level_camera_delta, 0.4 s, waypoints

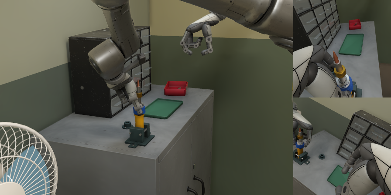R 170 225 1217, -5 97 -23, -97 0 23, 16, tips 16 28 122, 18 74 124, 7 47 80, -11 43 71. L -33 355 1034, 39 92 6, 16 0 -99, 17, tips 15 -27 134, 17 -73 135, 7 -47 76, -11 -43 68. Base. Camera 1364, -1 30 95, 100 2 0

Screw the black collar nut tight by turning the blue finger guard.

R500500500t500500500i500499500m500500499r500500500 L500505501500554501485t504460484i506539482m500500495r500499495 B500500500
